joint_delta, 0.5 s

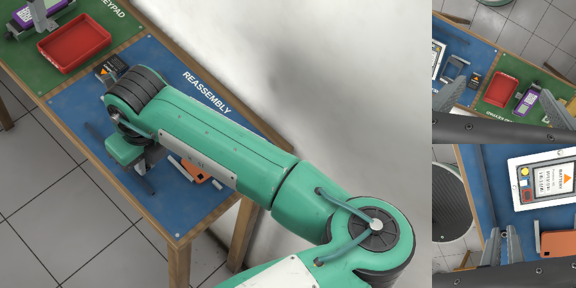R joints 88 34 -96 117 -95 84 9, 482 -95 42, 0 0 -100, 96 -29 0, 10. L joints 105 42 -88 109 104 -98 67, 531 175 233, 0 0 -100, 0 100 0, 110. Torso joints 548. Camera 122 -379 919, 46 19 -87, 48 -87 6

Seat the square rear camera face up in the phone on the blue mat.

R506404509253536499351498 L501500501500501499500500 T499
